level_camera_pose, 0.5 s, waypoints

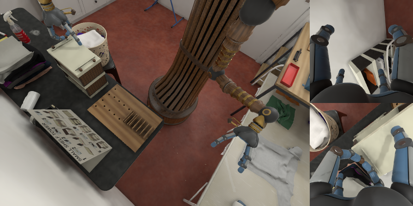R -498 750 806, 9 99 -8, -48 -2 -88, 14, tips 0 -16 162, 116 0 177, 0 17 162, -118 0 176. L 475 802 106, -56 57 -60, -3 71 71, 195, tips 0 110 179, 110 0 179, 0 -110 179, -110 0 179. Base. Camera 1803, 9 90 44, 99 -10 0
R376687452509599492452498412014t500500500i500500500m500500500r500500500 L619701276444557440497571571195t500500500i500500500m500500500r500500500 B500500500

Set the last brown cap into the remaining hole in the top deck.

R376691451509599492452498412000t500503498m500496497 L619700276
